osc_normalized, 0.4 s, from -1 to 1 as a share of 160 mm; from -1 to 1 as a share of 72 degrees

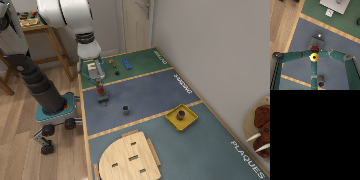R 415 -410 104, -1 0 -100, 99 -12 -1, 17, tips 0 -15 199, 10 8 198, -16 6 200. Base. Camera 431 -893 534, 21 65 -73, 94 -33 -2

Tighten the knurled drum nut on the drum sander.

[0.002, 0.002, -0.001, -0.006, -0.001, -0.549, 0.98, 0.000, -0.078, 0.029, 0.092, 0.034, 0.049, -0.091, 0.074, 0.057, 0.000, 0.000, 0.000]
